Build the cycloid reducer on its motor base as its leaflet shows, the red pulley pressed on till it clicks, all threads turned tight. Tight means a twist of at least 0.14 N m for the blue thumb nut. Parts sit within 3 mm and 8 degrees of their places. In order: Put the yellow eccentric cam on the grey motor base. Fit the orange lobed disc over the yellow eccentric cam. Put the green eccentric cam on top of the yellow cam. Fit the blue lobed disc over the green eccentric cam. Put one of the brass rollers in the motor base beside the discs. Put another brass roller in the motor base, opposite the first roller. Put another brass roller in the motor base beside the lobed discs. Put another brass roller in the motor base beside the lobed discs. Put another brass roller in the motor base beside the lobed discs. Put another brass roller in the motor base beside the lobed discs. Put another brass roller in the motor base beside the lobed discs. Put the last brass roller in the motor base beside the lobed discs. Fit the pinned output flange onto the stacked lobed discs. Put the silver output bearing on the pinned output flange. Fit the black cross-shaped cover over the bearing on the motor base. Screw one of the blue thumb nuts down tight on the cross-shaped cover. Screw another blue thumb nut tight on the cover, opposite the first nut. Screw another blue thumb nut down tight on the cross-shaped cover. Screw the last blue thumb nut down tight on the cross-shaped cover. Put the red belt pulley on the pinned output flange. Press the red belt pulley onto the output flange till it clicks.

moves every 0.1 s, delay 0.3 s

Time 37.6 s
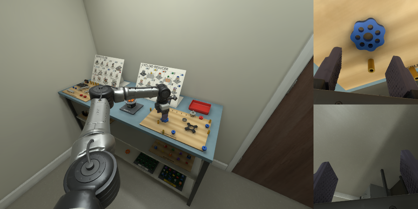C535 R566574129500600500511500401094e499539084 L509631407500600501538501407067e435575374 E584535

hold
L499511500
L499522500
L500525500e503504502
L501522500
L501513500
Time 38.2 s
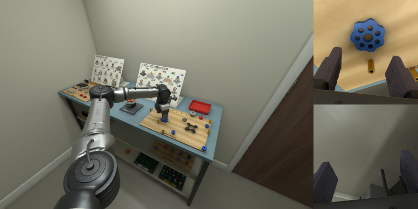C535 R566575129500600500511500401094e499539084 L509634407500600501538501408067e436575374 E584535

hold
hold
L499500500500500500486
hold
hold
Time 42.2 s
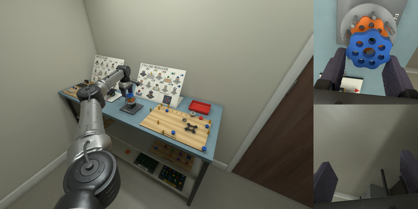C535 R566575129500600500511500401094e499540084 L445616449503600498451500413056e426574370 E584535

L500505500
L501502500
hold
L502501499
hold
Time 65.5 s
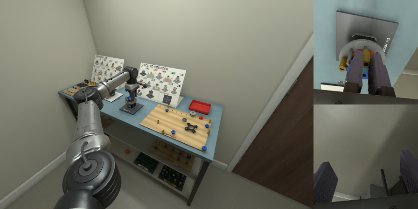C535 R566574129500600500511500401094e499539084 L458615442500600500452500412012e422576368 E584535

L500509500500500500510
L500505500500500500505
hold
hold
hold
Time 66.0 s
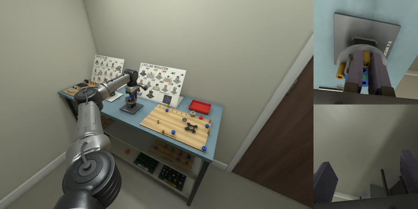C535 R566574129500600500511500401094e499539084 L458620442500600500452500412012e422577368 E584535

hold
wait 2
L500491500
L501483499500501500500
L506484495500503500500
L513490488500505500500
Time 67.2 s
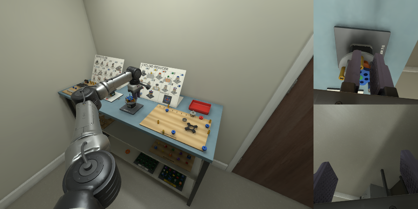C535 R566574129500600500511500401094e499539084 L466614434500600500441500419017e421576367 E584535

Re500501499 L541509462500527500500e506504503
L540509462500527500500e508502504
L540511463499526500500e512501506
L536518466499522500500e514501507
L530523472499518500500e514503506
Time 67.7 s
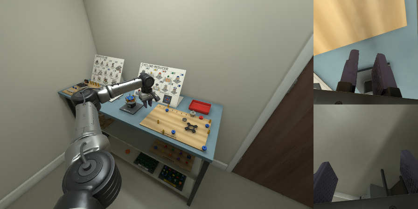C535 R566574129500600500511500401094e499539084 L487618414500600501411500454023e420577367 E584535

L519524482499512500500e509503504
L509520492500507499500e504499502
L502511498e500499500
L500503500
L500500500
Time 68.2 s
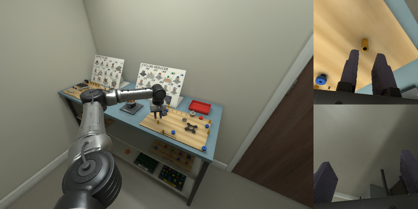C535 R566575129500600500511500401094e499540084 L503629400500600500401500486023e426579370 E584535

hold
L500501500
L500506500
L500511500
L500513500
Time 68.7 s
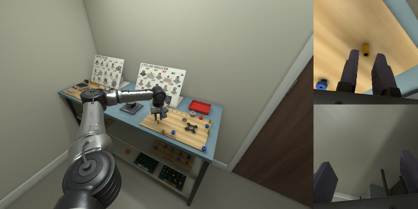C535 R566574129500600500511500401094e499540084 L503631399500600500401500488023e427578370 E584535

L500512500
hold
L500502500
L500500500500500500486
hold
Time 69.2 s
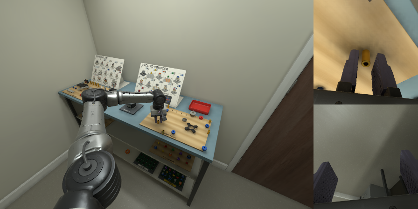C535 R566574129500600500511500401094e499540084 L503637399500600500401500488023e427578371 E584535

L500500500
hold
hold
hold
L500500500500500500497
L500500500500500500497
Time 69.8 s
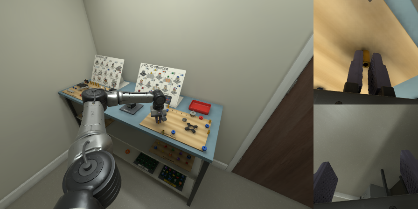C535 R566575129500600500511500401094e499540084 L503637399500600500401500488012e427578371 E584535

L500500500500500500497
L500500500500500500497
hold
L500499500
L499489501500499500500
L497478503500497500500
L489469510500494500500e491500496
L479465518500489500500e487503494
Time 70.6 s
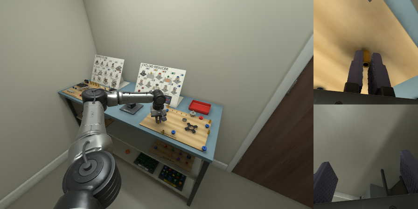C535 R566574129500600500511500401094e499540084 L503637399500600500401500488012e427578371 E584535

L468470527500485500500
L461477533500483500500
L458483536500481500500
L456485537500479501500
L457486536500478501500
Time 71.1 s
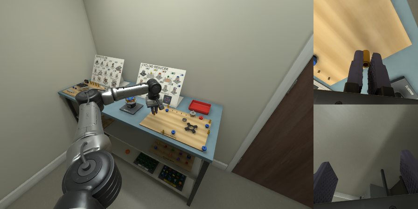C535 R566575129500600500511500401094e499540084 L494621407501600500404501472012e422578368 E584535

L457486536500478500500e497499499
L457487537500479500500e502499500
L457487537501480500500e505496503
L457487537501481501500
L458488536500483501500
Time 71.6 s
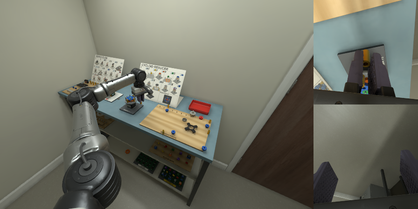C535 R566574129500600500511500401094e499540084 L470612427500600500422500437012e417576365 E584535

L464493532500487501500
L471498526501491501500
L483506515501495501500
L493512506501498501500
L499510502
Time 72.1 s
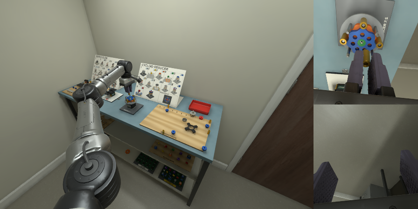C535 R566575129500600500511500401094e499540084 L446606447501600499448500414011e426572370 E584535

L500503501
hold
hold
L501507500
L501513500
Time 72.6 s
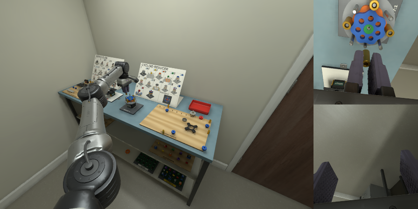C535 R566574129500600500511500401094e499540084 L443610450500600500451500413011e427573370 E584535

L501514500
L500512500
L500508500
hold
hold
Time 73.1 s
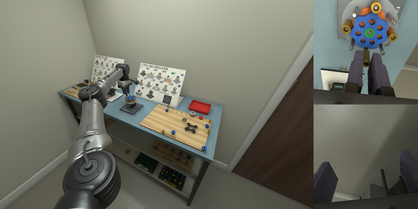C535 R566575129500600500511500401094e499540084 L443614450500600500451500413012e427575370 E584535

hold
L500504500
L500509500
L500511500
L500509500500500500505
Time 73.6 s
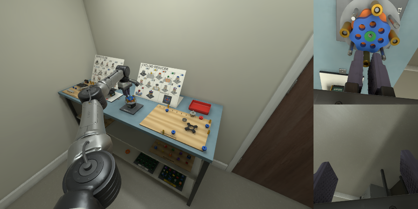C535 R566575129500600500511500401094e499540084 L443617450500600500451500413011e426576370 E584535

L500505500
hold
hold
hold
hold
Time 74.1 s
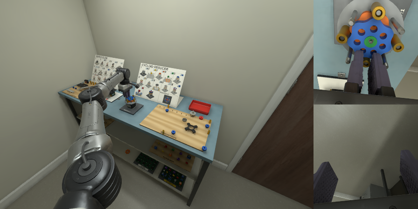C535 R566575129500600500511500401094e499540084 L443620450500600500451500413013e426577370 E584535

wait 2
L500489500
L501479500
L506478500
L515484499500500500507
L533494498
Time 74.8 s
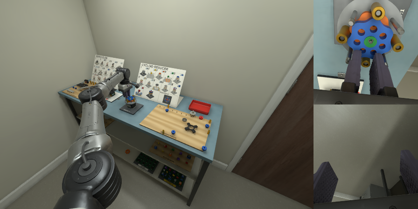C535 R566574129500600500511500401094e499540084 L443617450500600500451500413016e427576370 E584535

L549502496
L558506496
L560508496
L561509496
L561509495
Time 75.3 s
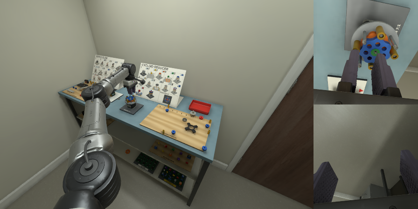C535 R566574129500600500511500401094e499540084 L460612449500600500451500413023e433575373 E584535

L561509495500499499500
L561509496
L561509496500500500500
L561510495
L556516496
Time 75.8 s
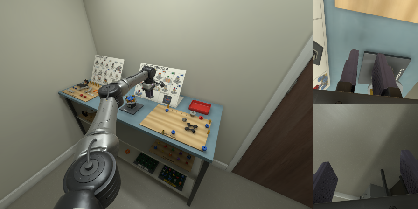C535 R566575129500600500511500401094e499540084 L493617446500600500452500412023e453576377 E584535

L548522497
L531524497
L515522499
L503513500
L500504500
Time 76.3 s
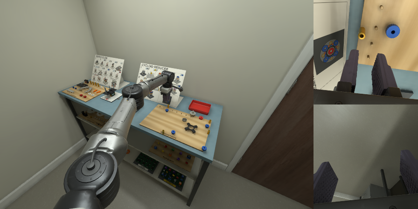C535 R566575129500600500511500401094e499540084 L521625445500600500451500413023e474578378 E584535

hold
hold
L502506499
L503511498
L503513498
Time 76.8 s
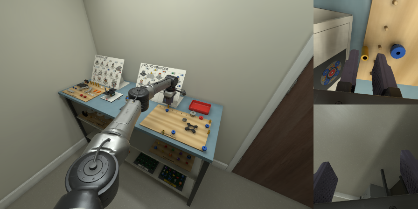C535 R566575129500600500511500401094e499540084 L525631444500600500451500413023e478580377 E584535

L502512499
L501507500
L500502500
hold
L500500500500500500486
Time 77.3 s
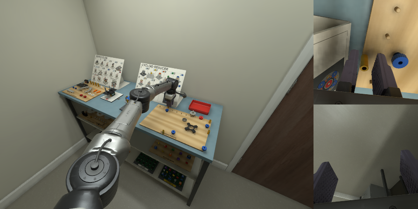C535 R566575129500600500511500401094e499540084 L526637444500600500451500413023e480582377 E584535

L500500500
hold
hold
L500500500500500500496
hold
L500500500500500500496
